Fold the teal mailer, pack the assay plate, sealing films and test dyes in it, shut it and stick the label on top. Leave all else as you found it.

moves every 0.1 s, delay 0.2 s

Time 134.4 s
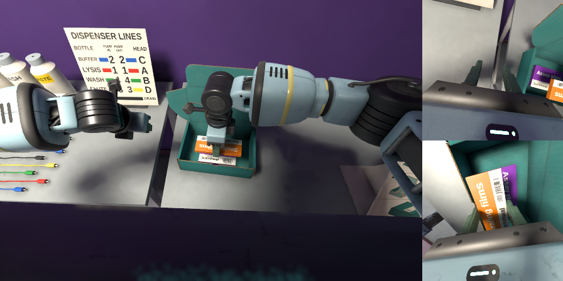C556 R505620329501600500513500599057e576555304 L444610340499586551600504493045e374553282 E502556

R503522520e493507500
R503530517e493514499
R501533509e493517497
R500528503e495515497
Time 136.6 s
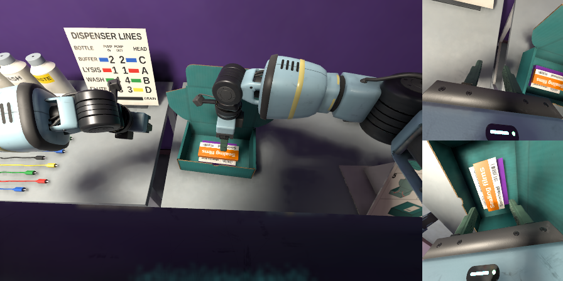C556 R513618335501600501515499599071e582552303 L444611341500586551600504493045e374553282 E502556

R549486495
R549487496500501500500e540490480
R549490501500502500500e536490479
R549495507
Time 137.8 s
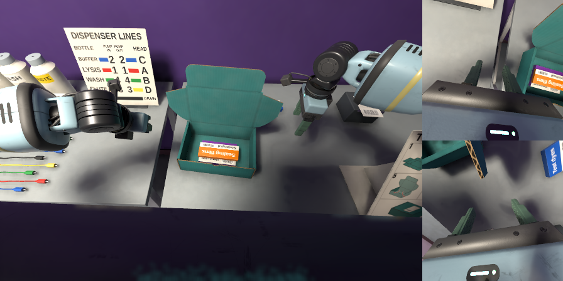C556 R573613347500600499521501598079e617548285 L444610340500586551600504493045e374553282 E502556

R521509518
R507503506
hold
hold
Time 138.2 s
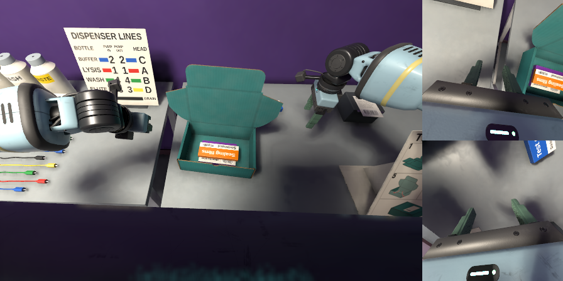C556 R587619358500600500522501597079e613551288 L444611340499586551600504493045e374553282 E502556

hold
B501497503
B502491509
B503485516
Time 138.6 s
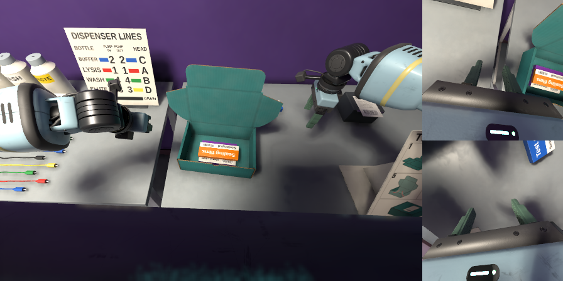C556 R587619359500600500522500597079e614551288 L444611341500586551600504493045e374553282 E502556

B504480523
B505475528
B506471532
B507469535
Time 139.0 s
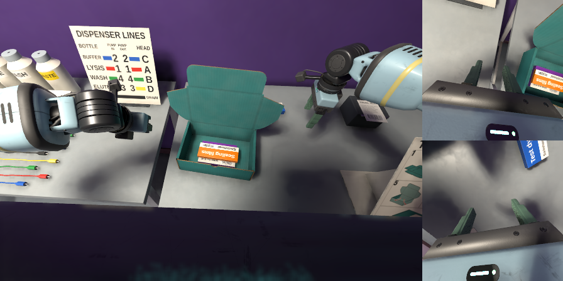C556 R587619359500600500522500597079e614551289 L444611341500586551600504493045e375553281 E502556

B508467537
B509465539
B509465539
B508466538
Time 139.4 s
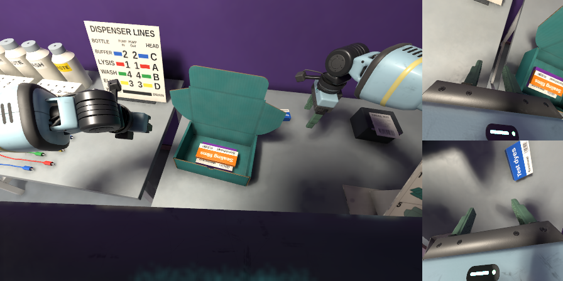C556 R587619359500600500522500597079e614551288 L444611341500586551600504493045e374553282 E502556

B507468536
B506472533
B505476528
B505480523
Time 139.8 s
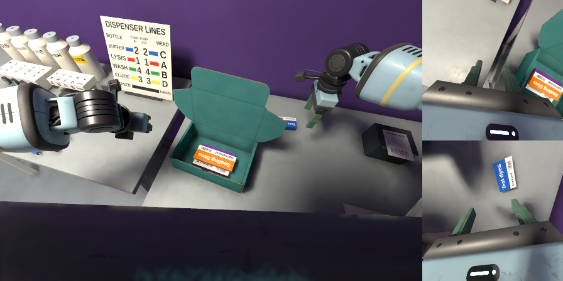C556 R587619359500600500522500597079e613551288 L444611340500586551600504493045e374553282 E502556

B504485517
B502490510
hold
hold
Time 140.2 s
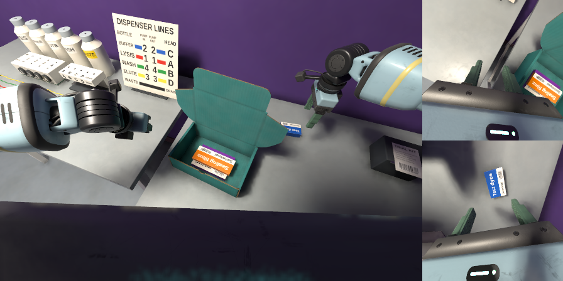C556 R587619359500600500522500597079e613551288 L443611340499586551600505493045e373553282 E502556

hold
hold
hold
hold
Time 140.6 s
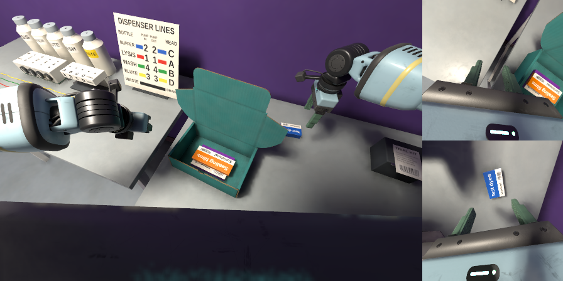C556 R587619359500600500522500597079e614551288 L444611341500586551600504494045e374553282 E502556

hold
hold
R493518506
R486537512
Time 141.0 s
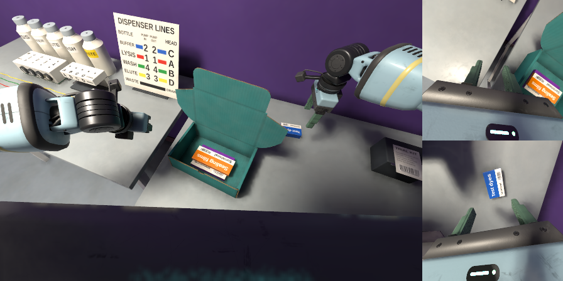C556 R587619359500600500522500597079e614551288 L444611341500586551600504493045e374553282 E502556

R486545512
R490542510500500499500
R495535504
R498527501
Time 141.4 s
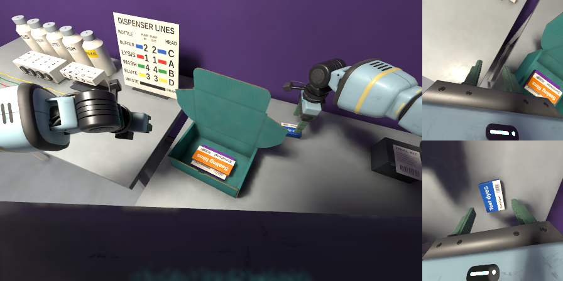C556 R582634363500600499522501597079e606558292 L444611340500586551600504494045e374553282 E502556

R501520501
R500516500501500500478
R500509500
hold
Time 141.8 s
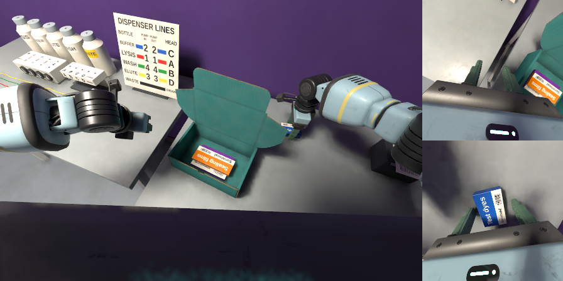C556 R581646364501600499522500597079e599565294 L444611341500586551600504493045e374553282 E502556

hold
R500502500500500500491
hold
hold
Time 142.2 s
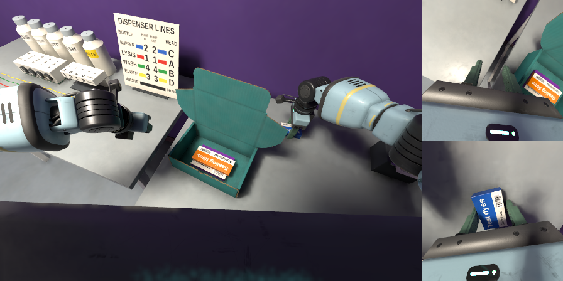C556 R581647364501600500522500597052e599566294 L444611341500586551600504493045e374553282 E502556

hold
R500484499500498500500e508487500
R501465498500496500500
R502455495500494500500
R502458488499493500500
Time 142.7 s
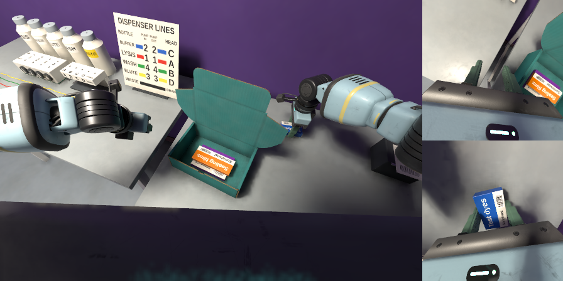C556 R581642363501600500520500598051e600564293 L444611340500586551600504493045e374553282 E502556

R502459485499492500500
R503461482500493500500
R503462480500494500500e524479485
R504465480499495500500e520480486
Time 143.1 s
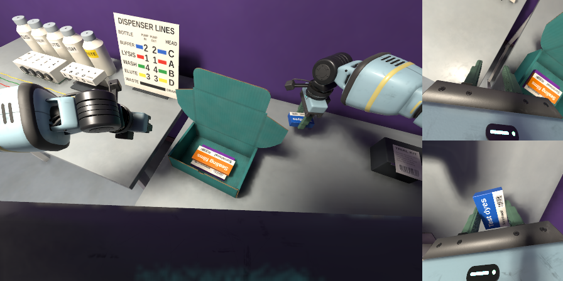C556 R582622357501600500509500600051e613552288 L444611341500586551600504493045e374553282 E502556

R502479487499497500500
R501493496
hold
hold
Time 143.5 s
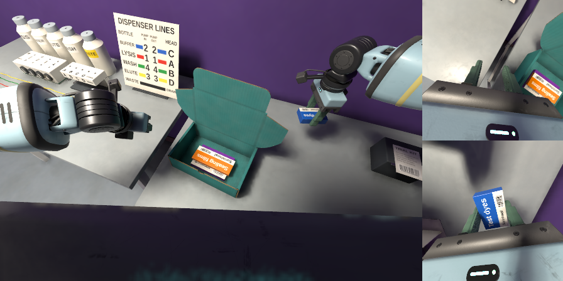C556 R583612351501600500504500600051e618547284 L444611341500586551600504493045e374553282 E502556

hold
B499503495
B498509488
B497515479
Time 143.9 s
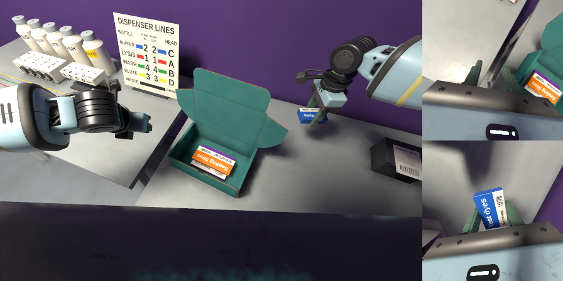C556 R583612351501600500504500600051e618547284 L444611340499586551600504493045e374553282 E502556

B496520471
B495525464
B494530459
B493533455
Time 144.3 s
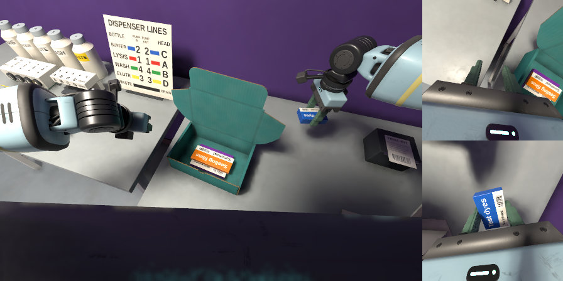C556 R583612351501600500504500600051e619547286 L444611340499586551600505494045e374553280 E502556

B493534452
B493535450
B493535450
B494534452
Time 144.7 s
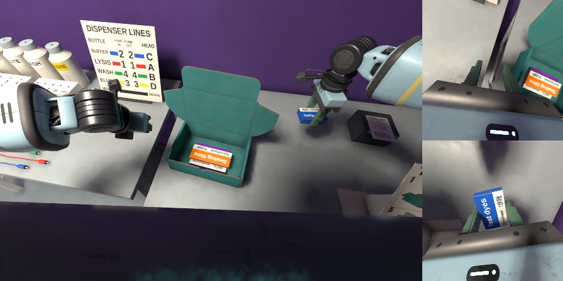C556 R583612352501600500504500600051e619547287 L444611341500586551600504494045e375553280 E502556

B494532455
B494528460
B495523466
B496519473
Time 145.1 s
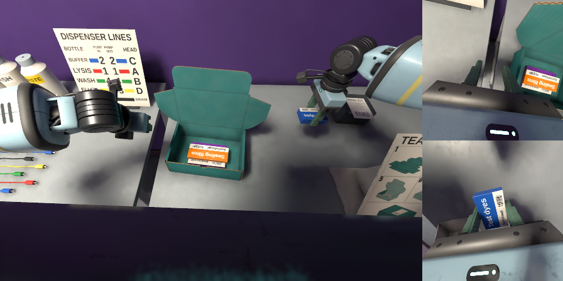C556 R583612351501600500504500600051e619547286 L444611340500586551600504494045e375553280 E502556

B497513481
B498507490
hold
hold
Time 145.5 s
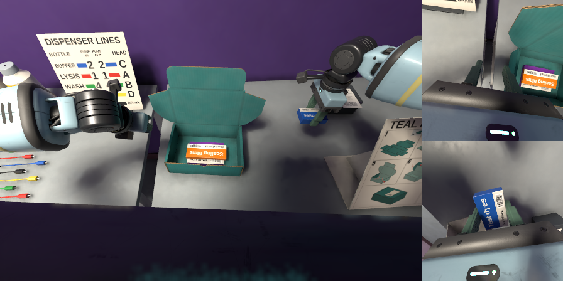C556 R583612351501600500504500600051e619547285 L444611340500586551600504493045e375553281 E502556

hold
hold
hold
R483502488
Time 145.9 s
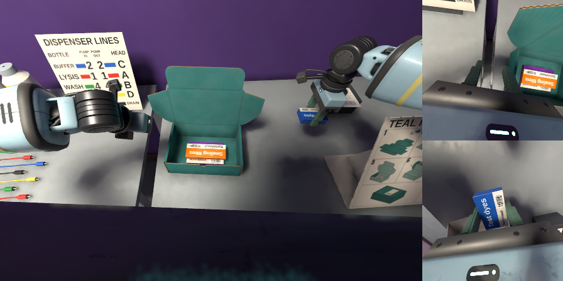C556 R583612351501600500504500600051e618547284 L444611340499586551600504493045e374553282 E502556

R466504475
R460504470
R460503471
R460504472
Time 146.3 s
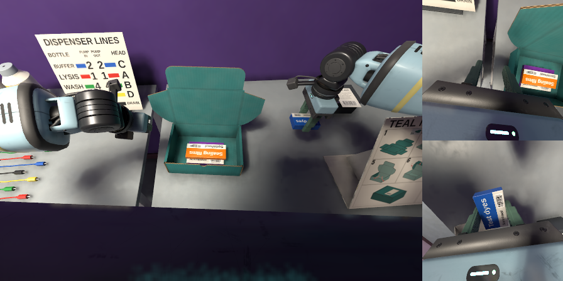C556 R574613345501600500504500600051e619547284 L444611340500586551600504493045e374553282 E502556

R460505472e492501507
R459504473e488501510
R458504475e484503513
R456505480
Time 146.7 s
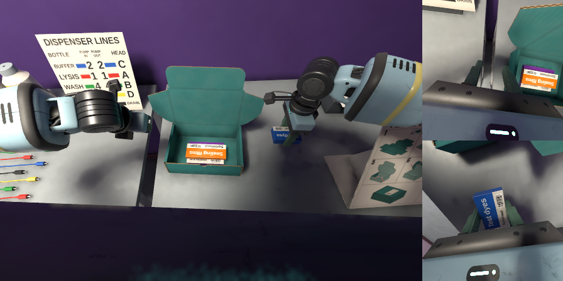C556 R556615333501600501504499600051e616549285 L444611340500586551600504493045e374553282 E502556

R454504486
R452504494
R452504499
R452504503e458504519
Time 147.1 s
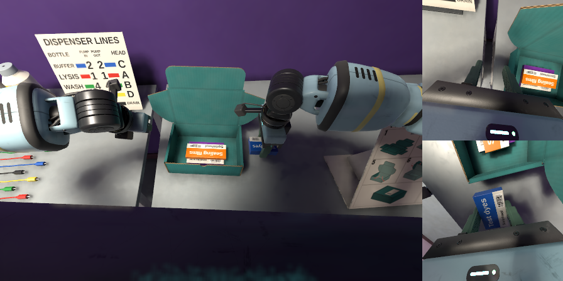C556 R536616325501600500504499600051e607551292 L444610340499586551600504494045e374553282 E502556

R451504505e456502517
R451504505e455504514
R452505505e455506511
R452504506e454504509
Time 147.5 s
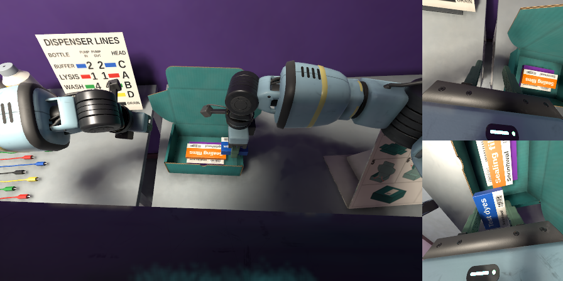C556 R515619326501600500504500600051e589553301 L444611341499586551600504494045e374553282 E502556

R455503505
R472502503
R491500501
hold
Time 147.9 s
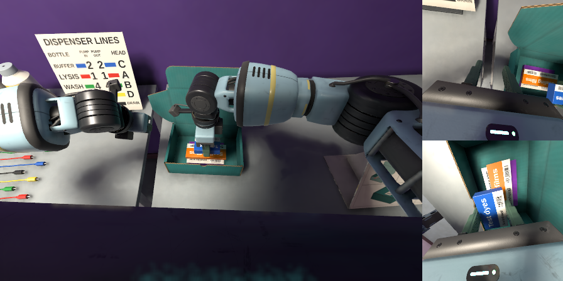C556 R495620328501600500504500600051e569555305 L444611340500586551600504494045e374553282 E502556

R501500500
R500502502
R500510511
R500519519
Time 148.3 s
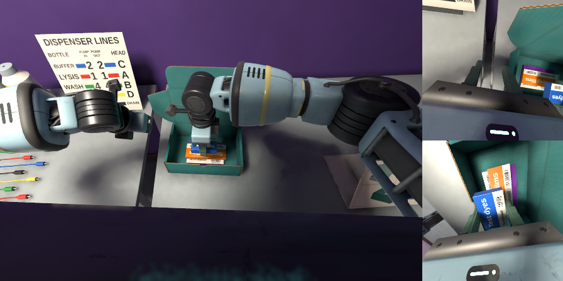C556 R494620329501600500504500600051e566555305 L444610340500586551600504493045e374553282 E502556

R500526517
R500528510
R500525504
R500519501
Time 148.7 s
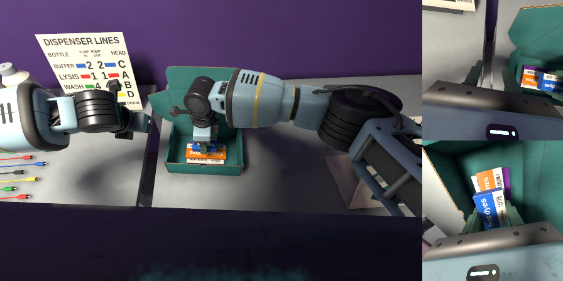C556 R494629335501600500504500600051e563559304 L444611340499586551600504494045e374553282 E502556

R500514500
R500512500500500500514
R500507500
hold
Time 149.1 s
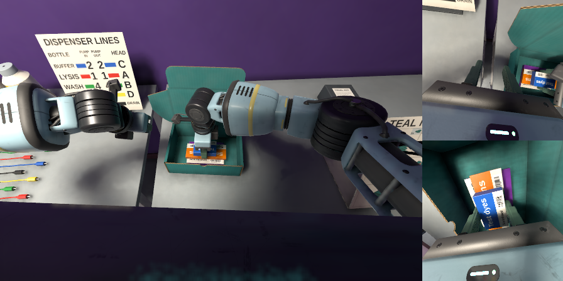C556 R494638335501600500504500600051e561565303 L444611340500586551600504493045e374553282 E502556

hold
hold
hold
R500477500500500503500e511486504 L501494503499508500500
R502455499500500506500e522476506 L501488506499516500500
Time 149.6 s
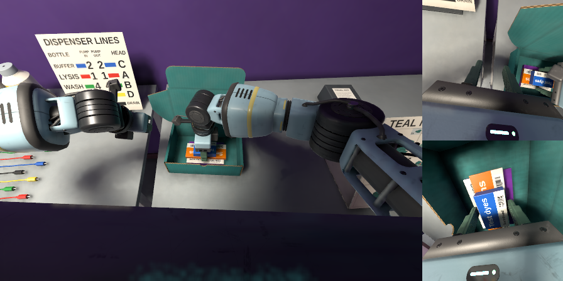C556 R494639335501600500504500600065e561565302 L444611340500586551600504493045e374553282 E502556

R509448497500500507500e531475504 L501486508499518501500
R518453493500501507496 L502487507498518501500
R528460491500500507500 L502487507498519501500
R535466489499500507479 L502486508499519500500
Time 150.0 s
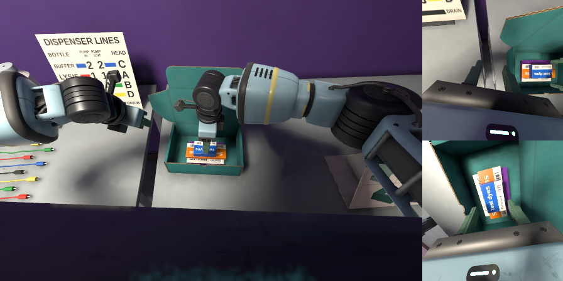C556 R497621334492600500504500600064e569558304 L444606343510587549596505472045e372550280 E502556

R540471488499500507500 L502486507498518500500
R542472490500500507500 L501486507498518501496
R542472497500500507500e546488480 L501487507499518501500
R541472507499500506500 L501487506499519501500
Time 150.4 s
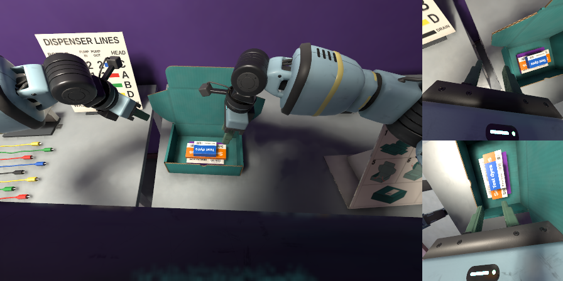C556 R513606330481598501504500600039e591552300 L445600346522588542584504446045e370547278 E502556

R537472519499500506500 L501487506498519501500
R534474527499500507500 L501487507498518501500
R531474533500500507500 L501486507498518500500
R527476536500500507500 L501487507498519500500
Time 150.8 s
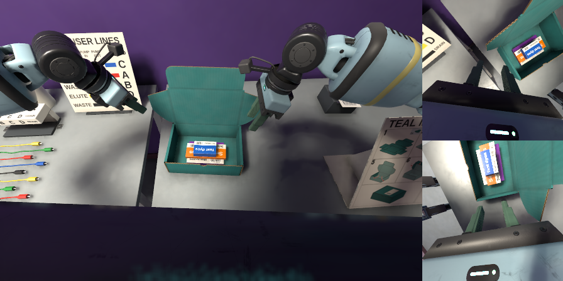C556 R530594335472596500504501600039e608548292 L445594349532589532566504425041e371544279 E502556

R514483540500500507500 L501488507499519501500e508494509
R503491540500500506500 L501488507499518501500e509493510
R498497526 L501488508499518501500
R499500509501501501500 L502490508498518501500
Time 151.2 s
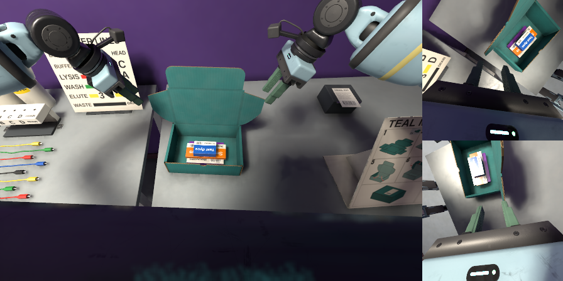C556 R539585351461592500504502600039e609546291 L446588352538590520542502409041e373543283 E502556

L505490509498519501500
L508493509499519501500
L509498510499518501500
L509502509499517501500
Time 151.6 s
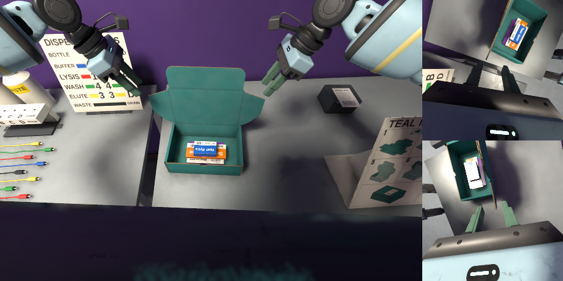C556 R539584355460591501504501600039e606546294 L447584356541591506515500401041e380541289 E502556

L506503505499511500500
hold
hold
hold
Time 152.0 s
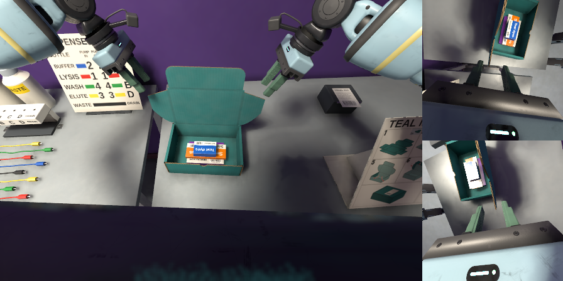C556 R539585355460591501504501600039e606546293 L450584358541591496495498400041e388542295 E502556

R494512501 L505512502
R489524503500500500496 L510524504500500500495
R487530502e491510505 L513529503e508510505
R487527502500501500480 L513527501500501500478e507508505
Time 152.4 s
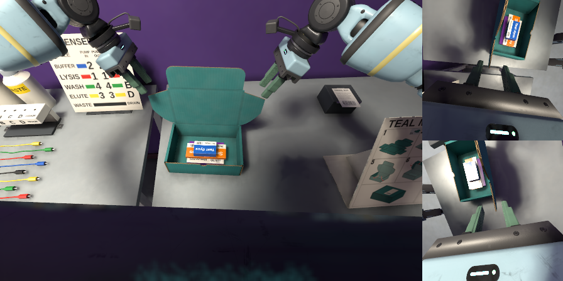C556 R537588355460591501504501600038e606547294 L452588359541591496495498400041e388543296 E502556

R488527500 L512527499
R489526499 L511526498
R493515500500500499500 L507514499500500500500
L502506499
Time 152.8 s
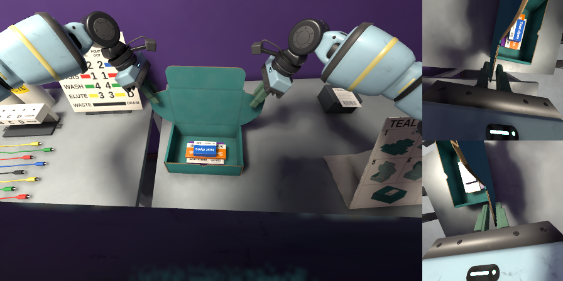C556 R532600356460592501505502600015e602552295 L457600359541591495494498400015e392547298 E502556

hold
R500499500500500500484 L500500500500500500484
R500500500
L500501500
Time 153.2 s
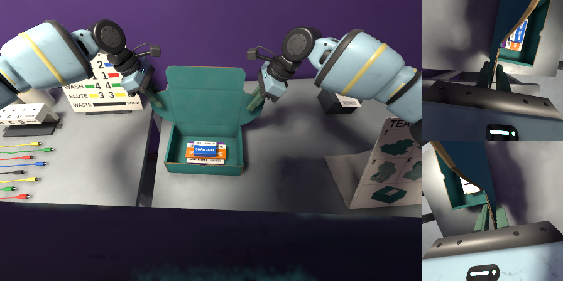C556 R531603356461592501505502600015e601554296 L459602359541591495494498400015e393549298 E502556

R500501500 L500501500
hold
hold
R499501500500502500500 L500501500500499500500
R499501498500508500500 L500501498500492500500
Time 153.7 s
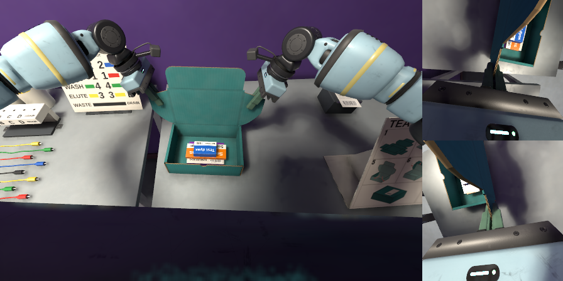C556 R531603356461592501505502600002e601554296 L459602359541591495494498400002e393549298 E502556

R499501496500515500500 L500501496500484500500
R499501495501519500500 L500501495500481500500
R499502495500519500500 L500502495500481500500
R498502495500519500500e509496495 L501502495500480500500e490495493
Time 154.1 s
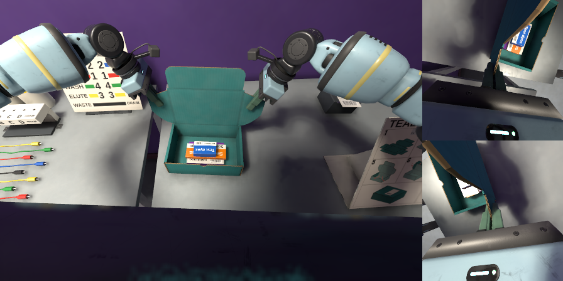C556 R531603355462592507521501598002e603554294 L458602358540591502509498400002e390549296 E502556

R498502495500520500500 L501502495500480500500
R498502495500519500500 L501502496499480500500
R498502496500519500500 L501502496499480500500
R497502496500519500500 L501502496499480500500
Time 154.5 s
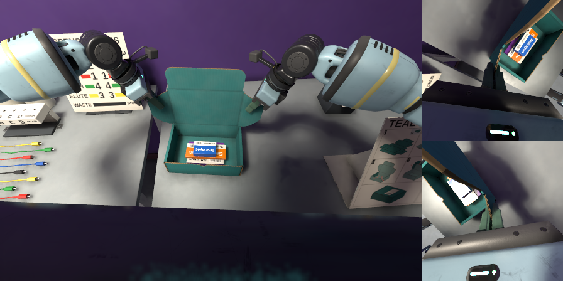C556 R530603353465592520548500588002e607553292 L459602356538591515537500407002e385548293 E502556

R497502496500519500500 L501502496499480500500
R497502496499519500500 L502502496499480501500
R497502497499520500500 L502502497499480501500
R496502497500520500500 L502502497499481500500e503496503
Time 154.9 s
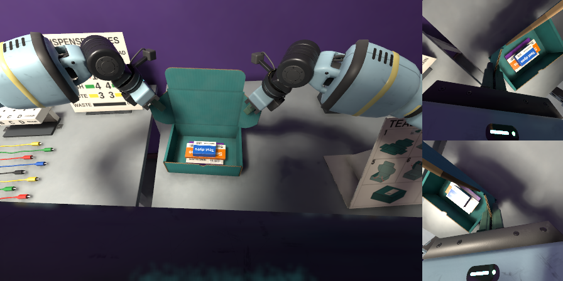C556 R529602351472591529571499570002e608553292 L460602354532591526563500422002e383547291 E502556

R496502497500519499500 L502502497499480500500
R496502497500519500500 L502502497499480500500
R496502497500519500500e490499506 L502502497499480500500
R496503497501519500500e489499506 L502502496500480500500
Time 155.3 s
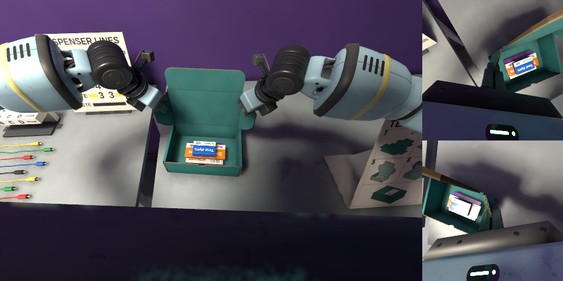C556 R527602349482591537589499546002e605553293 L462602352524591534582500443002e383545292 E502556

R496503496503519500500 L502502496502480500500
R496504495504519500500 L502503495503481500500
R496504495505518500500 L503503494504481499500
R496505494506518500500 L503504493505481498500
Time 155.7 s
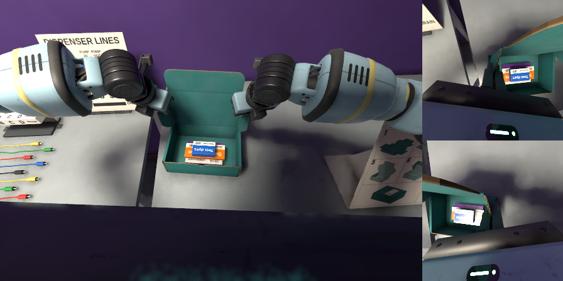C556 R525603348493589544598498519002e601553295 L463603350513589543595501469002e386546294 E502556

R496505494507518501500 L503504493506482498500
R496506494508517501500 L502504493507483497500
R497507493509515501500 L502505493508485497500e508508504
R499509490513510501500 L501507490511490498500e504510501
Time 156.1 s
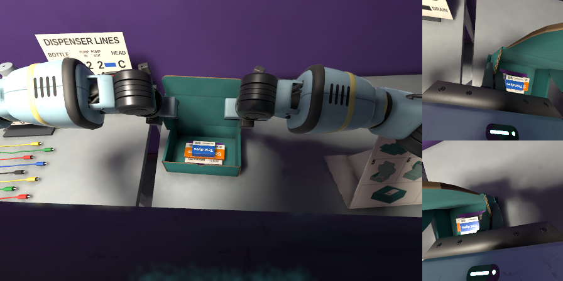C556 R523604345504584554600500492002e596557297 L465604347503584554600499496002e389549296 E502556

R500512487516504499500 L499509488515496498500e498514496
R501514486518501499500 L498511486517499499500e497518494
R502515487518500499500 L498512487517500499500e499521494
R502516489517500499500 L499512488517500499500e501522494
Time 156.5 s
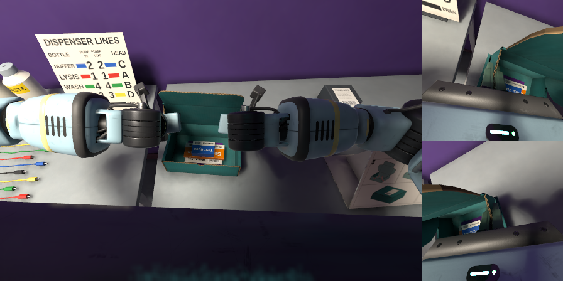C556 R522607339510567574598505482002e593563297 L465608342499567574600494506002e390557295 E502556

R502517490517501499500 L499513490517499499500e503523494
R502518491517501499500 L499513491517499499500e505524494
R502519491517501499500 L499515491517500498500e506525494
R502519492517501499500e488520496 L499516492517500498500e507524494
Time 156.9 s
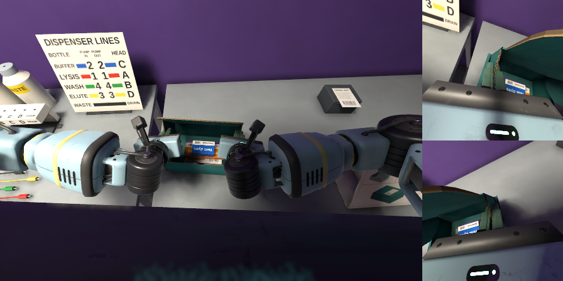C556 R521612335510546588598508484002e591569296 L465612337500547589600492505002e391565293 E502556

R502518494515501499500e490521493 L499514494516500498500e508521495
R503513497509501500500e496516492 L500508497509500499500e505512497
R503507499e500508496
hold
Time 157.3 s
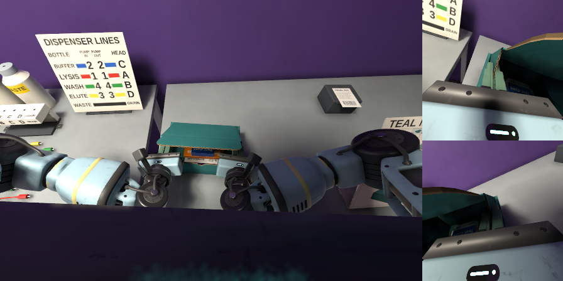C556 R521618332511520597599510487002e586578294 L465618334500522598599489502002e394575291 E502556

hold
L500500501499500499520
L500499498
L500496487
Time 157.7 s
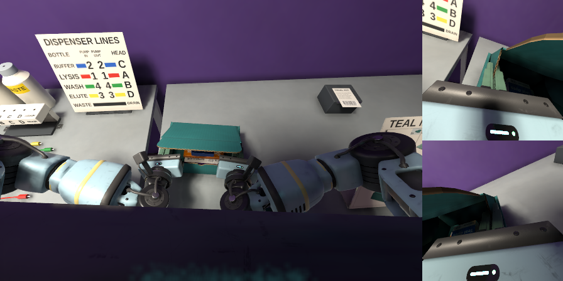C556 R521618331511519598599511487002e585579293 L465619334500521598599489502003e395577290 E502556

L499494476
R502504500 L498494471e494512489
L496495474e489516481
L483501491498502500500e474503476
